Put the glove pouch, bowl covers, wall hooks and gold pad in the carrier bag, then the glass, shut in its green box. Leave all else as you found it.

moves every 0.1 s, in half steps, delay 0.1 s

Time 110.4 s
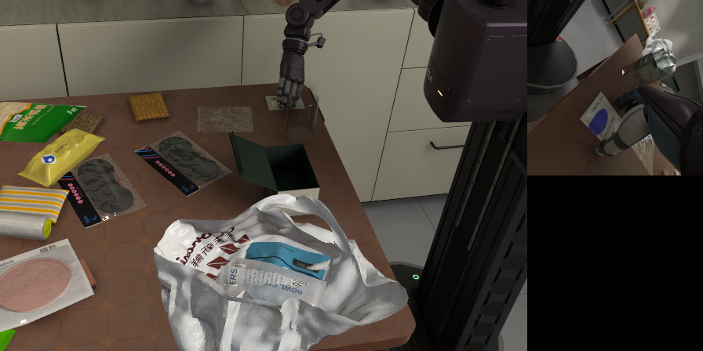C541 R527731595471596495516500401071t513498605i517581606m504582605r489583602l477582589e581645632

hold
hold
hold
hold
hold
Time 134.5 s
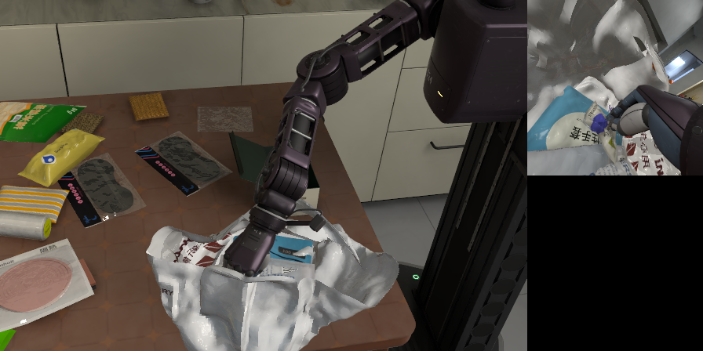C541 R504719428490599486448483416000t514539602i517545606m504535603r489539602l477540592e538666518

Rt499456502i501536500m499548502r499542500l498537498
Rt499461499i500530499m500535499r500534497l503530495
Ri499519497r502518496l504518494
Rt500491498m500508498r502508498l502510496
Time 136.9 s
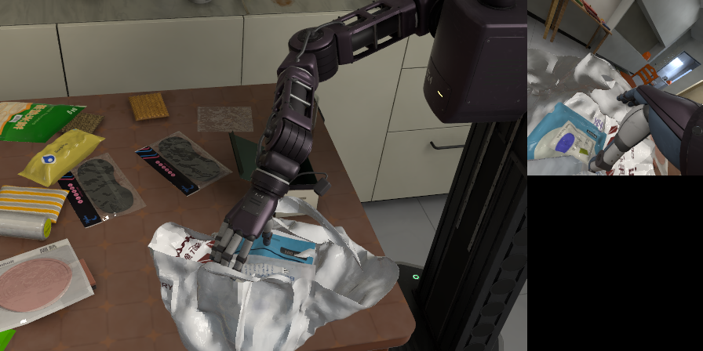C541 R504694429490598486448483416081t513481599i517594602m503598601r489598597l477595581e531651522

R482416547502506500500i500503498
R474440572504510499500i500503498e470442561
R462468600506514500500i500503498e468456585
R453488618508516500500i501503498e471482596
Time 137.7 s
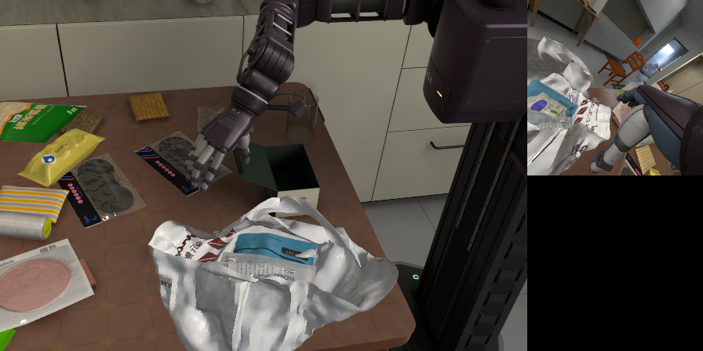C541 R490679465488599494435488425081t512482599i517594602m503598601r489598597l477595581e522641554

R448504633508520500500i500503497
R448506631509518498500i500503497
R449506629511518499500i500503497e514490584
R451508628510520501500i500503497
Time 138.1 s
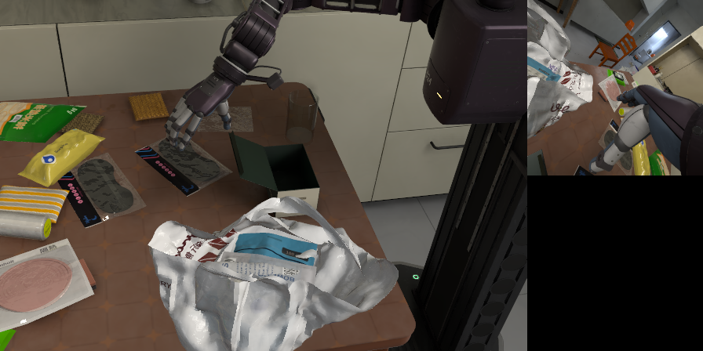C541 R479680492488599501425492434081t512482599i517594602m503598601r489598597l477595581e524641573

R451508626510520502500i501503497
R452512624510518501500i501503497
R450510623508518500500i500503497
R450512623508518500500i500503497e522498553
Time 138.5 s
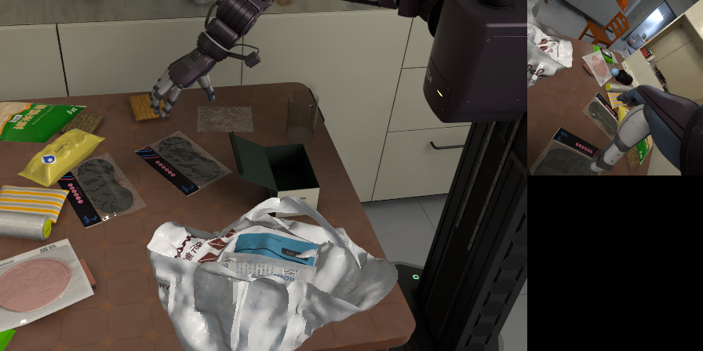C541 R469682517488599509418495443081t512482599i518594602m503598601r489598597l477595581e528641586

R450512623508520500500i500503497e521498547
R451512622510520501500i500503497e519500538
R453516620510518502500i500503497e520504536
R454518616508518502500i500503497
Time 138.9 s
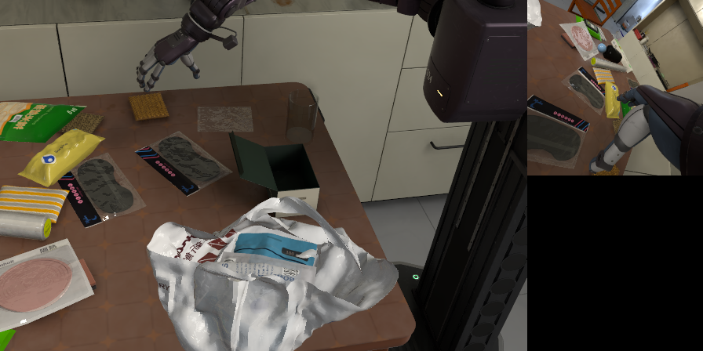C541 R459685542490598516411498454081t512482599i517594602m503598601r489598597l477595581e532641594

R457528611508516502500i501503497
R460536599506514501500i501503497
R465548588506512501500i500503497
R470556577506510501500i500503497
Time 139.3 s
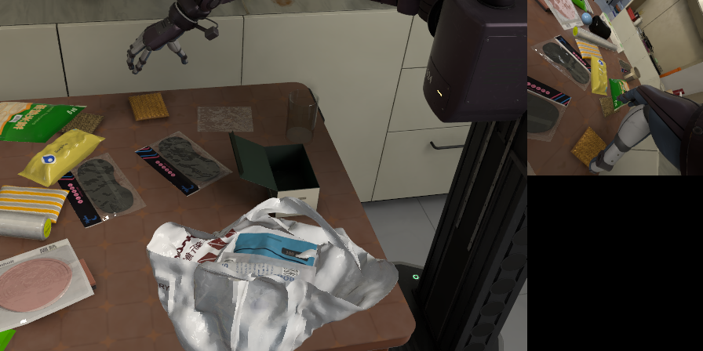C541 R451691563491597521407499464081t512482599i518594602m503598601r489598597l477595581e534645597

R473558565506508501500i500503497
R478550554504506501500i500503497
R486536540502506500500i500503497
R492522525i500503497
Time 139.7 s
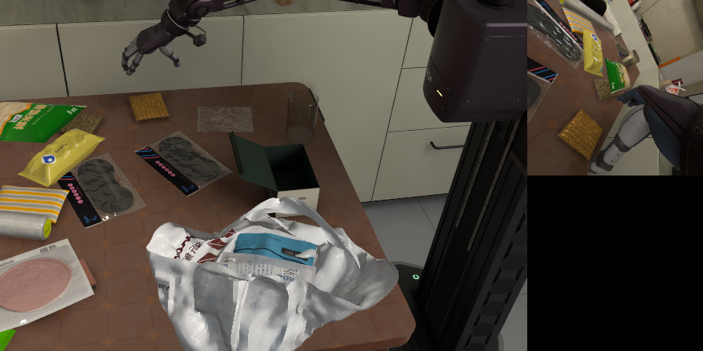C541 R446702576493597524405500469081t512482599i517594602m503598601r489598597l477595581e533650595

R497510512i500503497
Ri501503497
R502498499502500500500i501503497
Ri500503497
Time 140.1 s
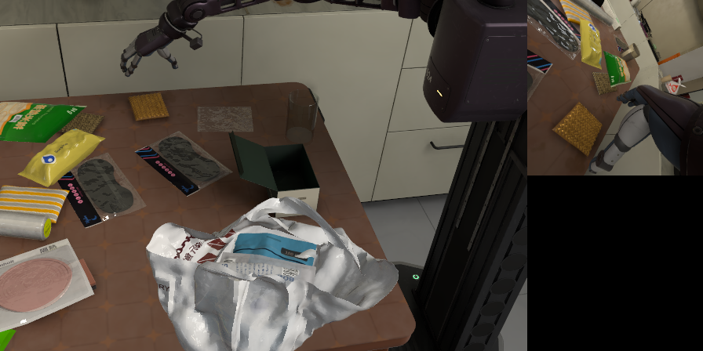C541 R445704579493597524405500470081t512482599i517594602m503598601r489598597l477595581e533651595

Ri500503497
Ri500503497
Ri500503497
Ri500503497
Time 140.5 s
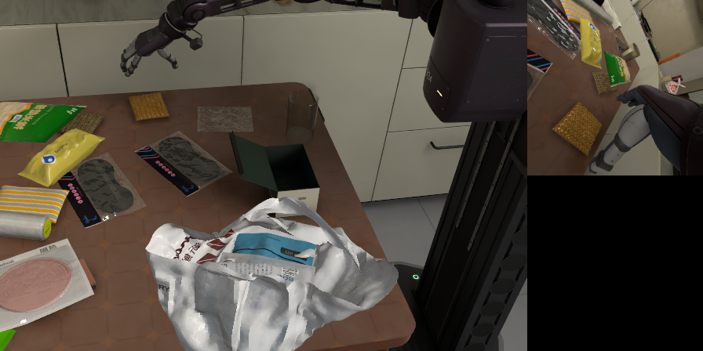C541 R445704579493597524405501470081t512482599i517594602m503598601r489598597l477595581e533651595

Ri500503497
Ri501503497
Ri501503497
Ri500503497
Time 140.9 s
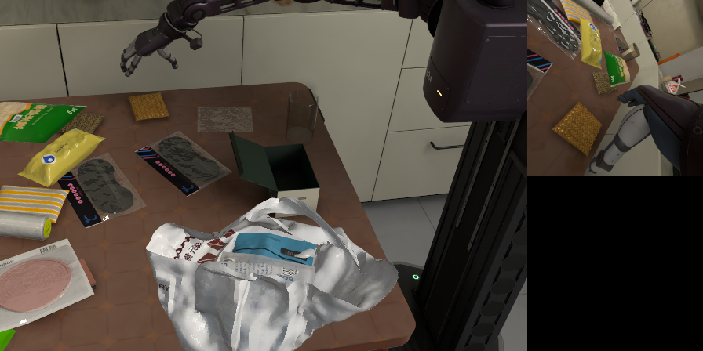C541 R445704579493597524405501470081t512482599i517594602m503598601r489598597l477595581e533651595

Ri500503497
Ri500503497
Ri500503497
Ri500503497
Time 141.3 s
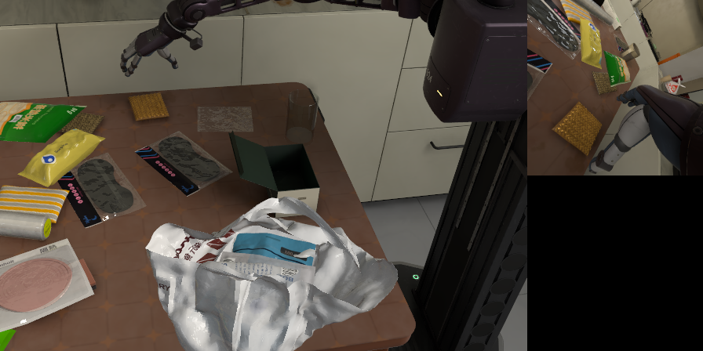C541 R445704579493597524405501470081t512482599i517594602m503598601r489598597l477595581e533651595

Ri500503497
Ri500503497
Ri501503497
Ri501503497
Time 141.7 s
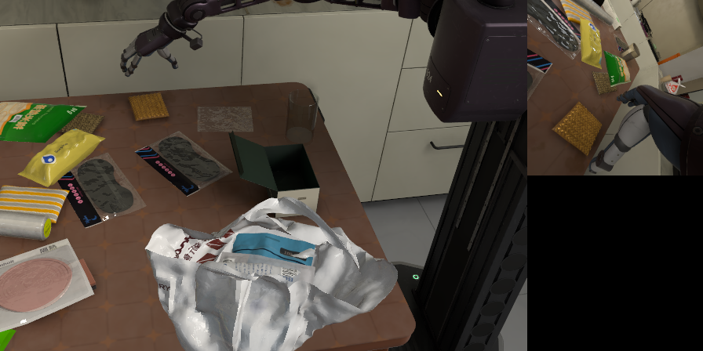C541 R445704579493597524405501470081t512482599i517594602m503598601r489598597l477595581e533651595

Ri500503497
Ri500503497
Ri500503497
Ri500503497
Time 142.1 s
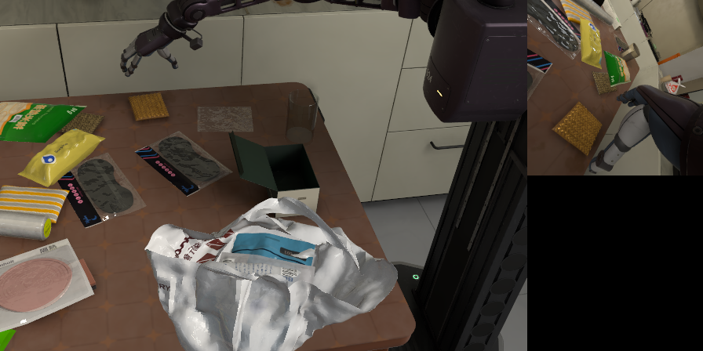C541 R445704579493597524405501470081t512482599i517594602m503598601r489598597l477595581e533651595

Ri500503497
Ri500503497
Ri501503497
Ri501503497
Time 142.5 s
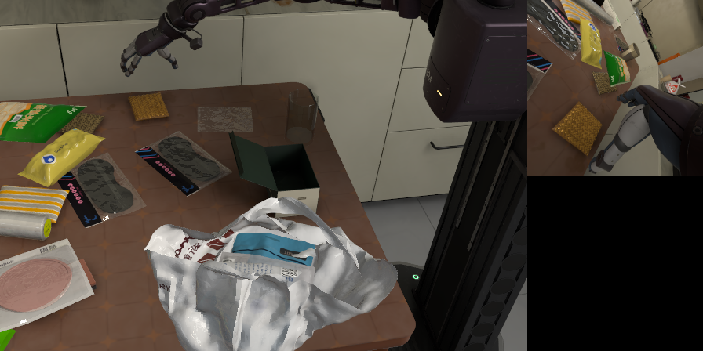C541 R445704579493597524405501470081t512482599i517594602m503598601r489598597l477595581e533651595

Ri500503497
Ri500503497
Ri500503497
Ri500503497
Ri500503497
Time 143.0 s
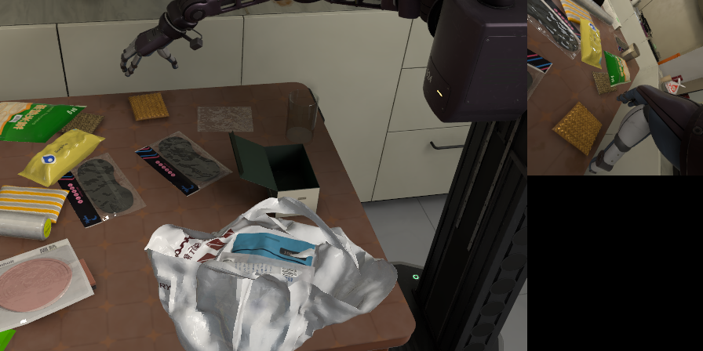C541 R445704579493597524405501470081t512482599i517594602m503598601r489598597l477595581e533651595

Ri500503497
Ri500503497
Ri501503497
Ri501503497
Ri500503497
Ri500503497
Ri500503497
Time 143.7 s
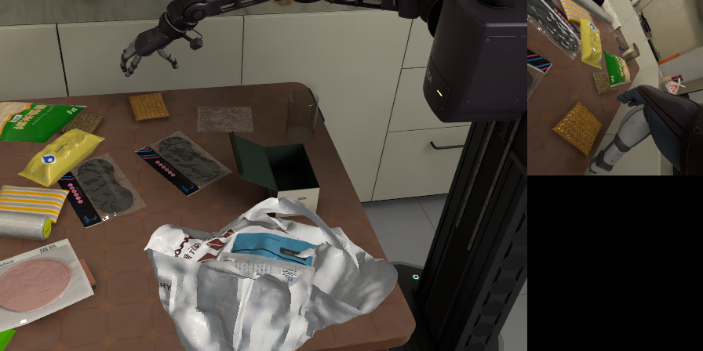C541 R445704579493597524405501470081t512482599i517594602m503598601r489598597l477595581e533651595

R502500499i500503497
R500508500i500503497
R498520501i500503497
R495542503501498502500i501503497
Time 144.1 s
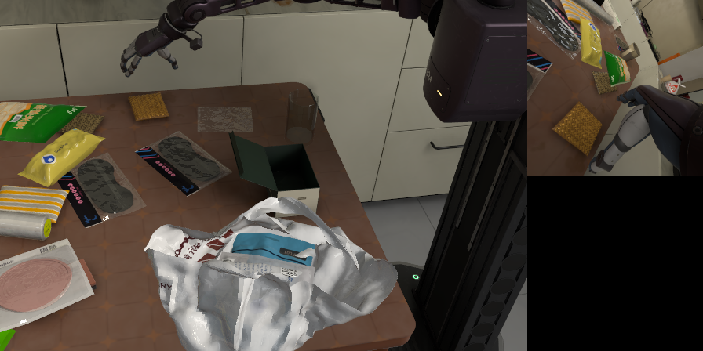C541 R444705579493597524405501470081t512482599i517594602m503598601r489598597l477595581e533652594

R493560504503498503500i501503497
R492574506506498501500i500503497
R490578508i500503497
R492570506503498503500i500503497
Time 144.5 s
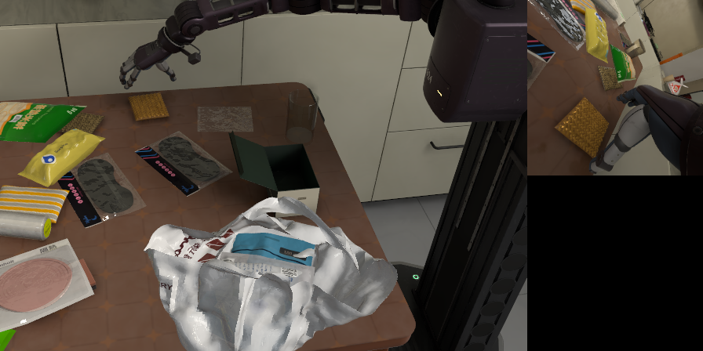C541 R443717581492596526405501469081t512482599i517594602m503598601r489598597l477595581e531659587

R495560505i500503497
R497544503i500503497
R500532500502500500500i500503497
R500520498i500503497
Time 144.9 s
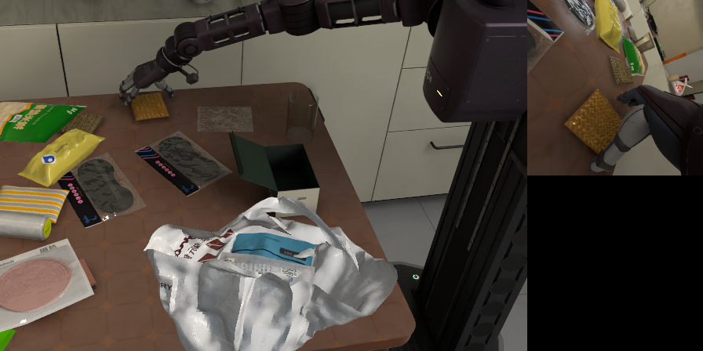C541 R441729582491596527405500468081t512482599i517594602m503598601r489598597l477595581e530665578

R502512499i501503497
Ri501503497
Ri500503497
R502498499i500503497
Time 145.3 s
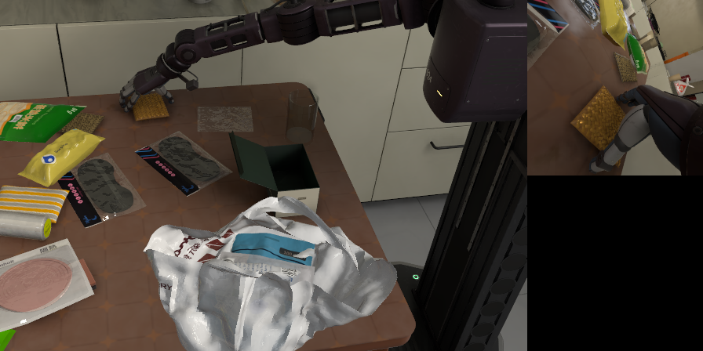C541 R441731582491596528405500468081t512482599i518594602m503598601r489598597l477595581e529666575

Ri500503497
Ri500503497
Ri500503497
Ri500503497
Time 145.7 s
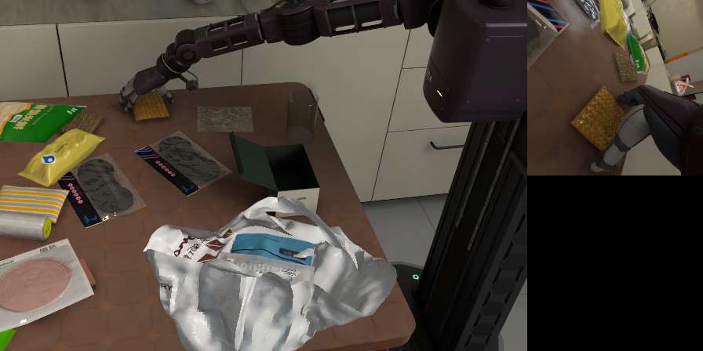C541 R441732582491596528405500468081t512482599i517594602m503598601r489598597l477595581e529666575

Rt500504502i500493502m500494503r500494503l500492506
Rt500512505i501484503m500488504r500488505l500485509
Rm500488504r500489504
Rt500510503i500489500m500490502r500490502
